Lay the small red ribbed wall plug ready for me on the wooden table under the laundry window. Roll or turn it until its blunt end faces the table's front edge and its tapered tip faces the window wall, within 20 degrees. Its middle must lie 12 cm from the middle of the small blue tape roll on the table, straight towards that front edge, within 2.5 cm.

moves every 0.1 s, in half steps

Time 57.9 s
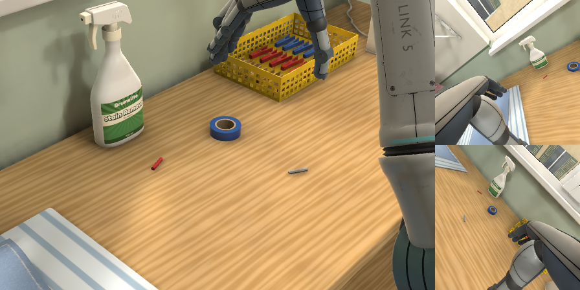C534 R588618497499600500409500540093t515490622i521603619m504605623r487605619l472601598e697561504 L514580409501600500591499459093t515510622i521397619m504395623r487394619l472398598e553600349

hold
Lm500501500
Li498500500m500515501r500508502l500502501
Li496500500m500539494r500536501l501519507
Li495500500m501557477r501558485l504543503
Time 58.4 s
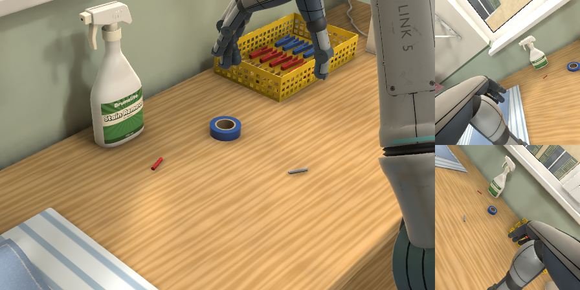C534 R588618497499600500408500540093t515490622i521603619m504605623r487605619l472601598e697561504 L514580409501600500591499459085t515510622i518397619m504423621r487418622l472410603e553600349

Lm502551466r503560464l508560482
Lm502529471r504538462l509548467
Lr503516473l506525473
Lm501503493r501504488
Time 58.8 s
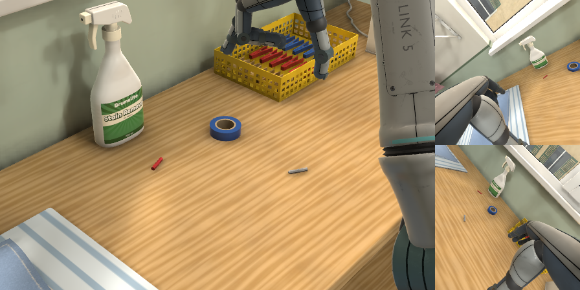C534 R588618497499600500408500540093t515490622i521603619m504605623r487605619l472601598e697561504 L514580409501600500591499459065t515510622i516397619m506462590r491467584l480466577e553600349

Lt500499500i500501500r500501494l502502494
L491506511t500488500i499511503
L480514529500500502500t500488500i499510503
L468526549t500489500
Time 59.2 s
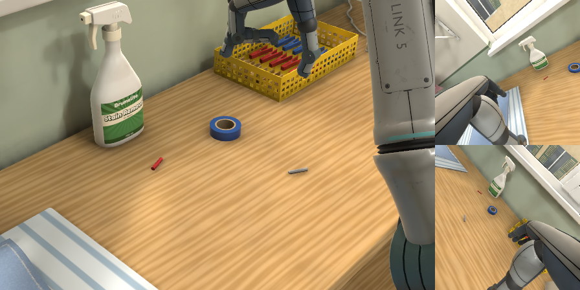C534 R589618497499600500408500540093t515490622i521603619m504605623r487605619l472601598e697561504 L512582413500600500591500459050t515499622i515406621m507464587r491468579l481468571e553600350

L460538562t500491495i500507499l501500499
L454548566t500489487i500511489
L452558567502498500500t500491487i501513484
L454566566t501490489i501510486
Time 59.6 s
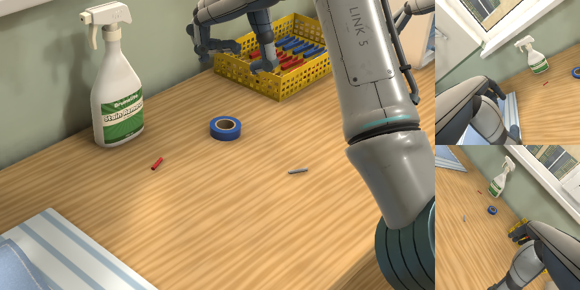C534 R588618497499600500408500540093t515490622i521603619m504605623r487605619l472601598e697561504 L503591426501600499592499460032t515488611i515418613m507464587r491468579l481468571e550599355

L456568564t502488492i502510492
L458572564t502488495i502510497
L460572562t501489497i501511499
L459574560t500498499i501504499r500501499
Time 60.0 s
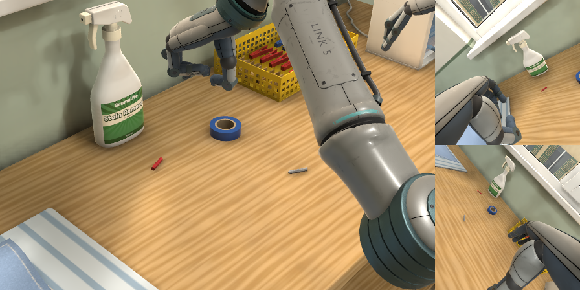C534 R588618497499600500408500540093t515490622i521603619m504605623r487605619l472601598e697561504 L493608441501600499592499460010t517473604i517432605m507464586r491468579l481468571e548600360

L461576557t500492497i501509496m500501497r500501496l501500497e486510530
L461578555t500499500i500502500m499500500r500500499l501500500e486512532
L461582555502498502500t500499501m500500501e485510538
L463580555t500501501i500501501
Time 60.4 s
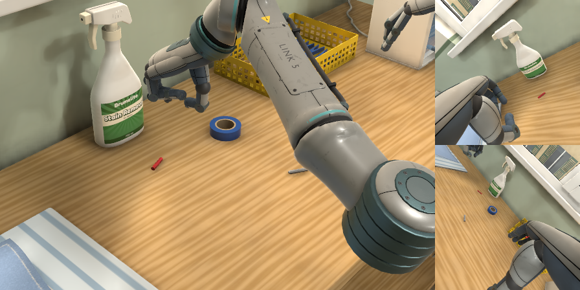C534 R588618497499600500408500540093t515490622i521603619m504605623r487605619l472601598e697561504 L484626453500600500592500461006t517471604i518435605m506464586r491468578l482468570e545601367

L465580555500498500500t501493497i502510496m500501498r500501497l501500498
L465582553t501500500i500500501m500500501r500501500l500499501
L465582553t500501501m500499501r500500501
L466578549i499494502
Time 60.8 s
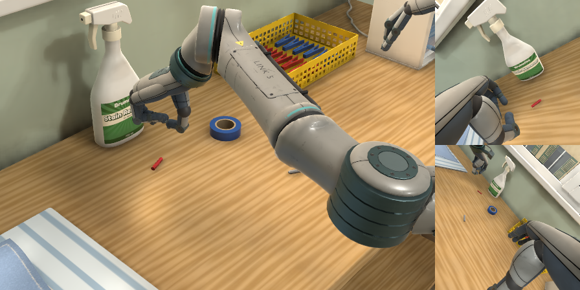C534 R588618497499600500408500540093t515490622i521603619m504605623r487605619l472601598e697561504 L476643465501600499592499461004t518469604i518436605m507464587r491469578l481468570e542603378

L469570544l501500501e494520547
L476554533502498502500e495520539
L485540524e496514531
L492524515
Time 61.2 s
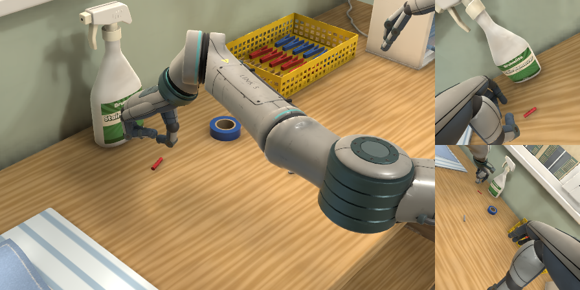C534 R588618497499600500408500540093t515490622i521603619m504605623r487605619l472601598e697561504 L472654472500600500592500462006t518470604i518435605m507463587r491469579l482468571e541607387

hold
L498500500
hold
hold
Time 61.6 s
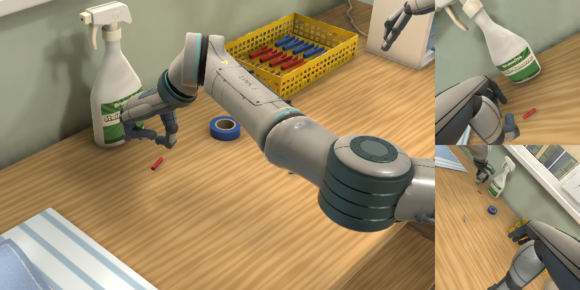C534 R588618497499600500408500540093t515490622i521603619m504605623r487605619l472601598e697561504 L471655472500600500592500462006t518470604i518435605m507463587r491469579l482468571e541607388

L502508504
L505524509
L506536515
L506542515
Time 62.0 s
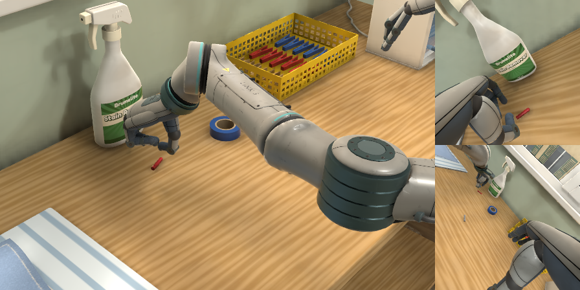C534 R588618497499600500408500540093t515490622i521603619m504605623r487605619l472601598e697561504 L472660474500600500592500462006t518470604i518435605m507463587r491469579l482468571e541608389

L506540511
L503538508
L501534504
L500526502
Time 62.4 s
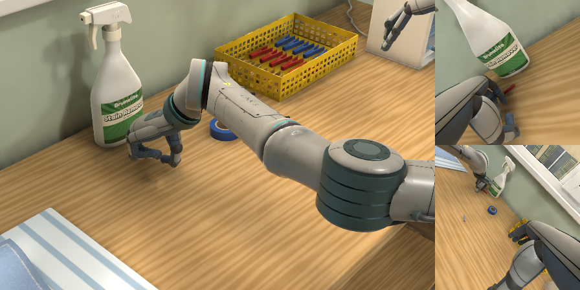C534 R588618497499600500408500540093t515490622i521603619m504605623r487605619l472601598e697561504 L473668476500600500592500462006t518470604i518435605m507463587r491469579l482468571e541610391

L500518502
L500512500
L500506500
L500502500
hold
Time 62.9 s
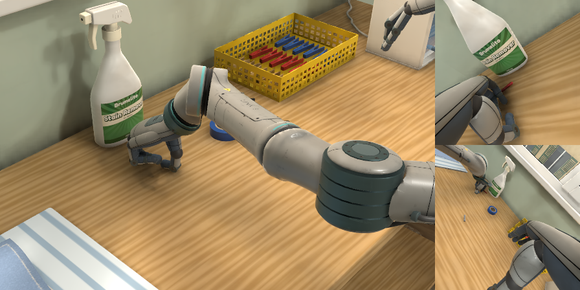C534 R588618497499600500408500540093t515490622i521603619m504605623r487605619l472601598e697561504 L473670476500600500592500462006t518470604i518435604m507463587r491469579l482468571e541611392

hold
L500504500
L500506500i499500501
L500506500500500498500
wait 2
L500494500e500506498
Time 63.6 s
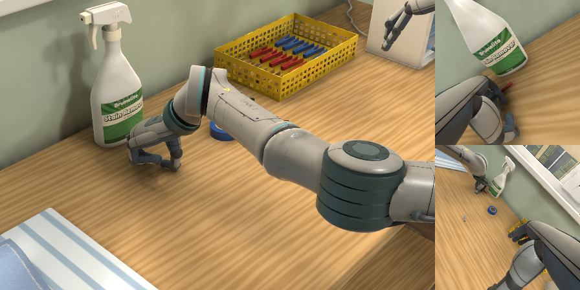C534 R589618497499600500408499540093t515490622i521603619m504605623r487605619l472601598e697561504 L473670476500600500592500462006t518470604i518435604m507463587r491469579l482468571e541611392

L496480502500498500500
L489472507502490500500
L481472512504482498500
L472480518504476498500i500500499
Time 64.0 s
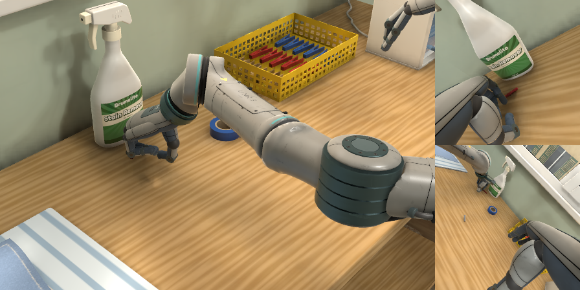C534 R588618497499600500408500540093t515490622i521603619m504605623r487605619l472601598e697561504 L471665477501600502595500469006t518470604i518435606m507463587r491469579l482468571e541610395

L467490522506472499500
L467506522506472499500
L470514520504474499500
L480518515504482499500
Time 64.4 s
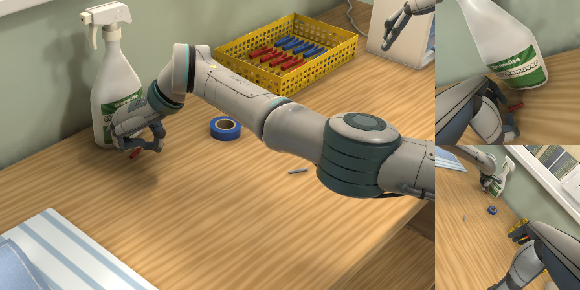C534 R588618497499600500408500540093t515490622i521603619m504605623r487605619l472601598e697561504 L464665482501600506599499489006t518470604i518435605m507463587r491469579l482468571e544611409

L489522507502490502500
L494520501
L498516500500498500500
L500514500
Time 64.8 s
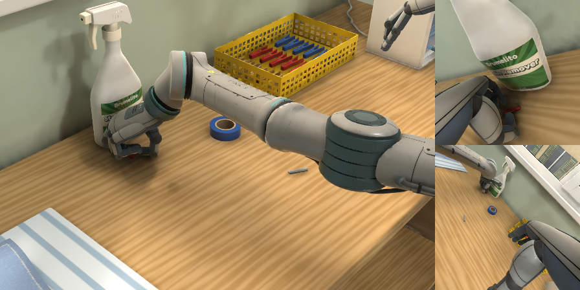C534 R588618497499600500408500540093t515490622i521603619m504605623r487605619l472601598e697561504 L462670483501600507600500493006t518470604i518435605m507463587r491469579l482468571e546613413

L500510502
Li500500501
hold
hold
Lt500495500i500504500
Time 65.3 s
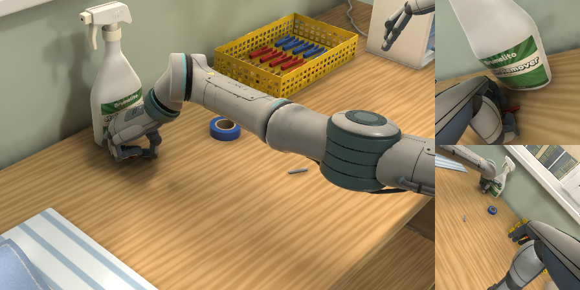C534 R589618497499600500408499540093t515490622i521603619m504605623r487605619l472601598e697561504 L462670483501600507600500494006t518470604i518435604m507463587r491469579l482468571e546614414

hold
Li501504500
Li501504500
Lt500498500i501504499
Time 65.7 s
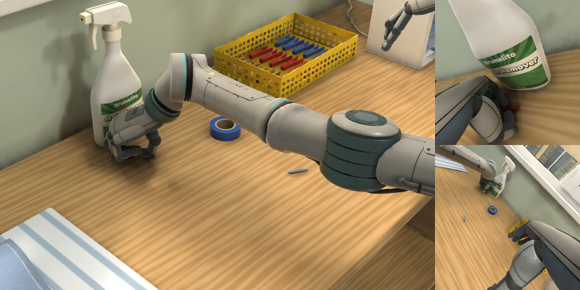C534 R589618497499600500408499540093t515490622i521603619m504605623r487605619l472601598e697561504 L462670483501600507600500494000t517465604i519441604m507463587r491469579l482468571e546614414

Lt500502500i500504499
Lt500503500i500504499
Li500504499
Lt500501501i500500501
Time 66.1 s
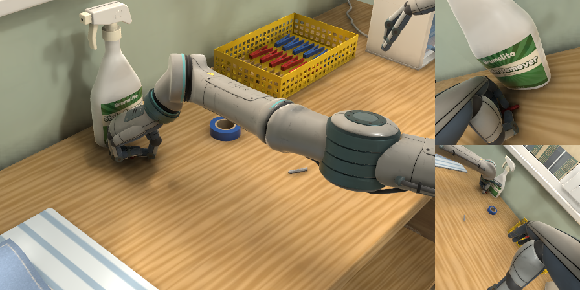C534 R588618497499600500408500540093t515490622i521603619m504605623r487605619l472601598e697561504 L462671483501600507600499494000t518466602i519445603m507463587r491469579l482468571e546614414

Lt500497500i500501499m500501498r500501497l501500499
Lt500496500i500502499m500502496r500501496l502501496
Lm500502496r500501496
Lt501497499i501503498m500502496r500501496l502501496
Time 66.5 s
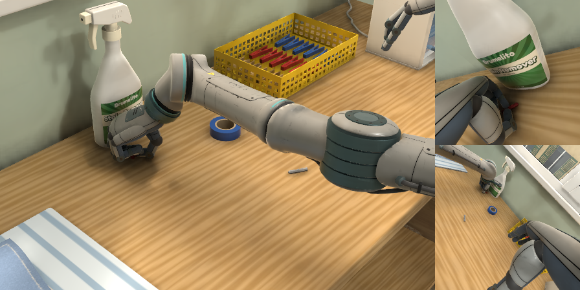C534 R589618497499600500408499540093t515490622i521603619m504605623r487605619l472601598e697561504 L462671483501600507600499494000t518462603i520446603m507465583r491470575l483469567e546614414

Lt500497499i501504498m500502496r500501496l501501496
Lm500502496r500501496l501501496
Lm500501496r500501496l501500497
Lm500501496r500501496l501500498
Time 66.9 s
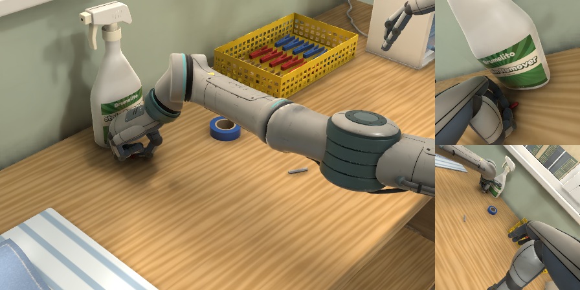C534 R589618497499600500408499540093t515490622i521603619m504605623r487605619l472601598e697561504 L462670483501600507600500494000t518461603i520446602m507467578r492471571l483470562e546614414

L500498500m500501496r500501496l501499498
L500490498
L498482498m500500497r500500496l500499499
L500476500
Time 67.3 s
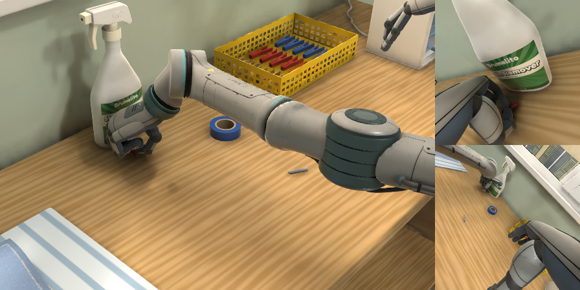C534 R588618497499600500408500540093t515490622i521603619m504605623r487605619l472601598e697561504 L462668483501600507600499494000t518461603i520446603m507468575r492471568l483469559e545613413

L500474502
L500472500
L500476500m500500499r500500497l501500500
hold
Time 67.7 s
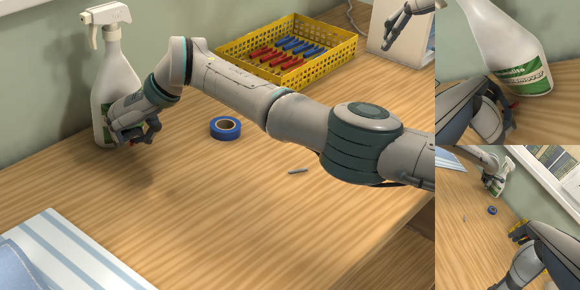C534 R588618497499600500408500540093t515490622i521603619m504605623r487605619l472601598e697561504 L462663483501600507600500494000t518461603i520446603m507467573r492471567l483469559e545610413

hold
L500500500
hold
L508496499500496500500
L524494499500488500500e493494481
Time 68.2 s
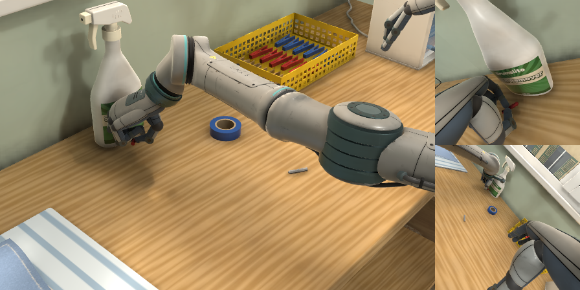C534 R588618497499600500408500540093t515490622i521603619m504605623r487605619l472601598e697561504 L463662483501600507600499496000t518461603i520446603m507467573r492471566l483469558e545610412

L540490501498480500500e495494476
L557490503498474500500
L569490503498470500500
L575492500496468499500
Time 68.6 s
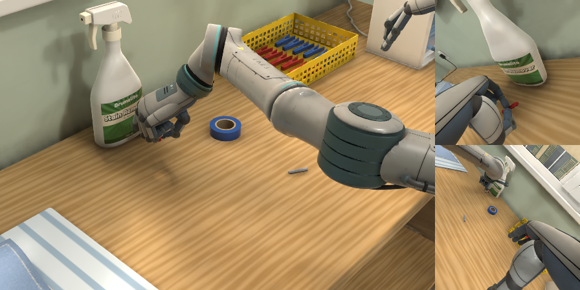C534 R588618497499600500408500540093t515490622i521603619m504605623r487605619l472601598e697561504 L476660483499600506599500516000t518461603i520446603m507467573r492471566l483469558e544607407

L579494500496466499500
L581496504498466498500
L581500504498466496500
L583502501496466497500e507492521
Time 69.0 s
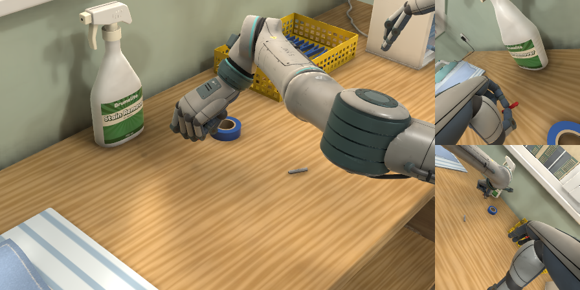C534 R588618497499600500408500540093t515490622i521603619m504605623r487605619l472601598e697561504 L494659483498600504591500541000t518461603i520446603m507467573r492471566l483469558e545603408

L585502503496466497500
L585506503496466497500
L579508502496468497500
L571512503498472496500e520466530
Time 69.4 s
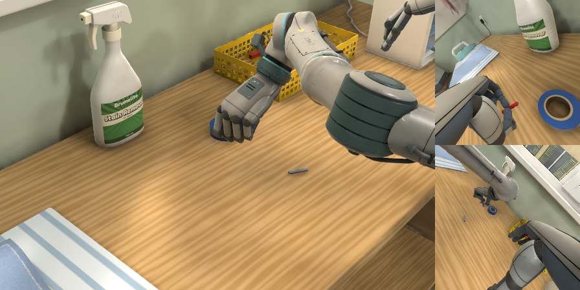C534 R588618497499600500408500540093t515490622i521603619m504605623r487605619l472601598e697561504 L511661484499600502579500562000t518461603i520446603m507467573r492471566l483469558e547599413

L565514506498476496500e538434543
L563516504498476496500e560412557
L559516500498474498500e572416561
L546520498498476498500e564446554
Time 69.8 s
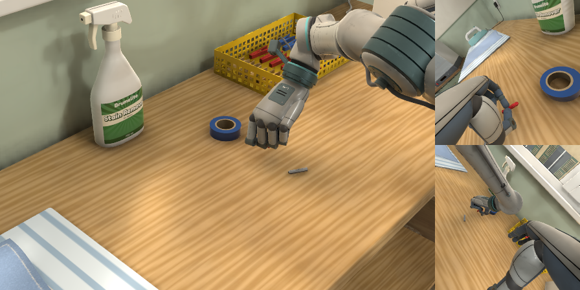C534 R589618498499600500408500540093t515490622i521603619m504605623r487605619l472601598e697561504 L524664484499600501566500575000t518461603i520446603m507467573r492471566l483469558e558583424

L532524498498482498500e546476542
L516526500500490498500e530492530
L504524501e516500518
L502518500500500498500e507504511
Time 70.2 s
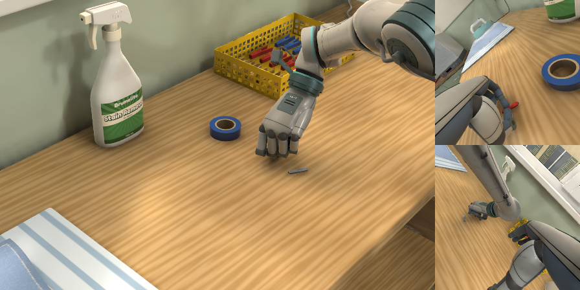C534 R588618497500600500408500540093t515490622i521603619m504605623r487605619l472601598e697561504 L527670484500600500561500579000t518461603i520446603m507467573r492471566l483469558e566580431

L502512498e505502509
L500506500e505500507
Lt500498498i500503499r500499498
hold
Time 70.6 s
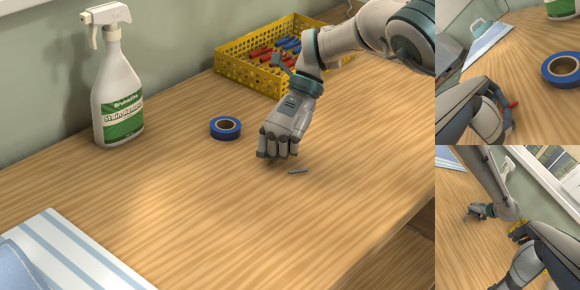C534 R589618497499600500409499540093t515490622i521603619m504605623r487605619l472601598e697561504 L528670484500600500561500579000t518461603i520446603m507468573r492471566l483469558e567580432

hold
L500502500t500499499i500502499r500500499
L500498500t500499500i500501500r500501500e506496503
Lt500502500i500499500l500501500e507496505
Lt500504501i500497501l500500499
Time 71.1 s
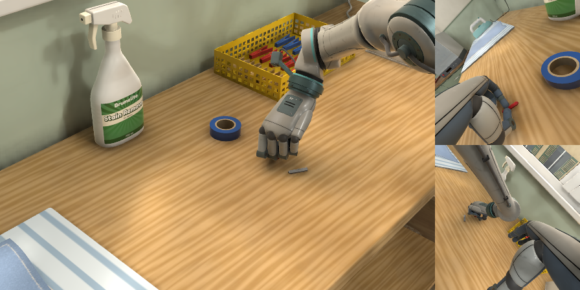C534 R588618497499600500408500540093t515490622i521603619m504605623r487605619l472601598e697561504 L528670484500600500561499579000t517462603i519445603m507468573r492471567l483469558e568579432

Lt500506500i499492501m500500502r500500501l500500501
L500498500t499517502i497479502m500499507r499498505l500499506
L500492500t499515503i497477501m500498506r499499506l500500505
L500486500i497479500m500499504r500500505l500499508e512488502
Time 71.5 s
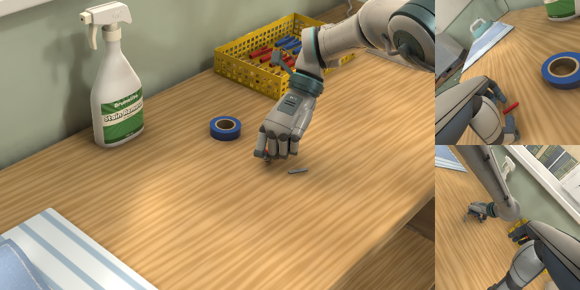C534 R588618497499600500408500540093t515490622i521603619m504605623r487605619l472601598e697561504 L528669484500600500561499579014t517476605i517427605m507467578r492470571l483469562e568579432

L500474498t500505501i499492500m499497507r500500505l500499506e521480503
L502460498t500503500i500501500m499498507r500499503e526472501
L505444495r499499502e536460499
L507432491i500503500m500499503r499499502l500499502e544454496
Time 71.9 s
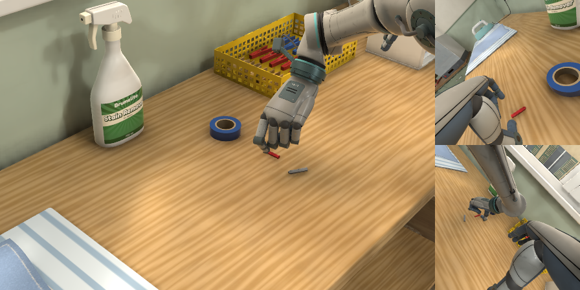C534 R588618497499600500408500540093t515490622i521603619m504605623r487605619l472601598e697561504 L528663484500600500561499579024t516481606i516420605m506464585r492470576l482468567e574572432

L511426489l500499502e550452494
L512428484r500499501l500499502e551456491
L514434484498500500500l500500502e549460490
L512448484e539470491
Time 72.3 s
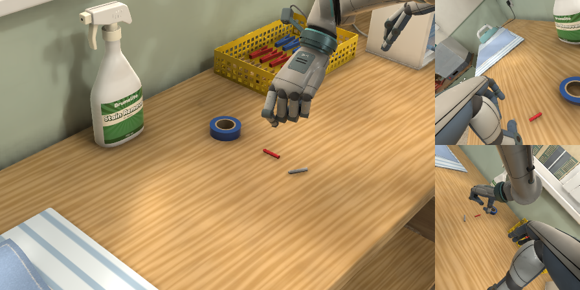C534 R588618497499600500408500540093t515490622i521603619m504605623r487605619l472601598e697561504 L530645480500600501561499579024t516482606i516422605m506464587r491469578l482468569e585562430

L508464487e525480491
L507478491
L504490498
hold
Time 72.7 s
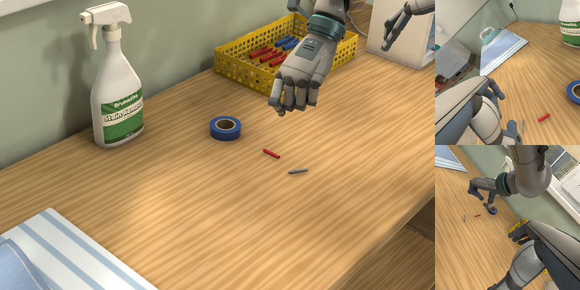C534 R588618497499600500408500540093t515490622i521603619m504605623r487605619l472601598e697561504 L532640478500600500561500579024t516482606i516422605m506464587r491468578l482468570e589559428

hold
hold
hold
hold
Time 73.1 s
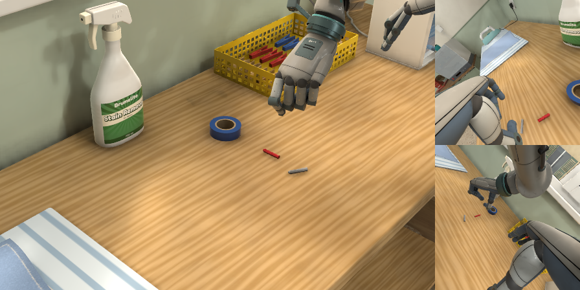C534 R588618497499600500408500540093t515490622i521603619m504605623r487605619l472601598e697561504 L532639479500600500561500579024t516482606i516422605m506464587r491468578l482468570e589559428

hold
hold
hold
hold
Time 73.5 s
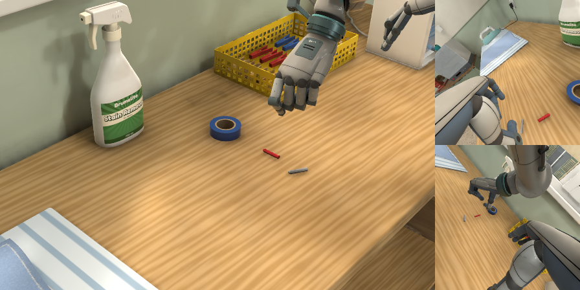C534 R588618497499600500408500540093t515490622i521603619m504605623r487605619l472601598e697561504 L532639479500600500561500579024t516482606i516422605m506464587r491468578l482468570e589559428

done
